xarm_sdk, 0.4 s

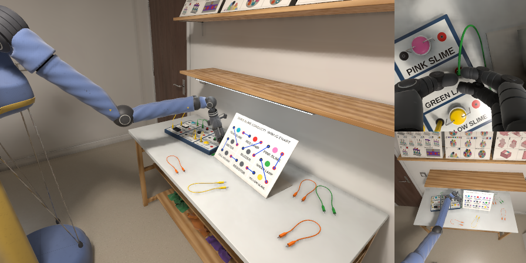R 672 -989 59, 14 -24 -96, -85 -52 1, 0, tips 0 -15 159, 15 9 158, -15 6 158. Base. Camera -560 -1192 691, 87 25 -42, 28 -96 1
arm.set_servo_cartesian([671.9, -989.3, 59.2, 179.6, -15.9, -58.6])
arm.set_gripper_position(2)
arm.move_thumb(0.0, -15.2, 159.1)
arm.move_index(15.2, 9.4, 158.0)
arm.move_middle(-15.2, 6.0, 158.2)
base.move(0.0, 0.0, 0.0)

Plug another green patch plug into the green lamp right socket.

arm.set_servo_cartesian([670.4, -990.4, 48.0, 180.1, -15.2, -58.7])
arm.set_gripper_position(0)
arm.move_thumb(0.0, -9.4, 155.7)
arm.move_index(15.2, 5.4, 158.4)
arm.move_middle(-15.2, 5.7, 158.0)
base.move(0.1, -0.1, 0.0)
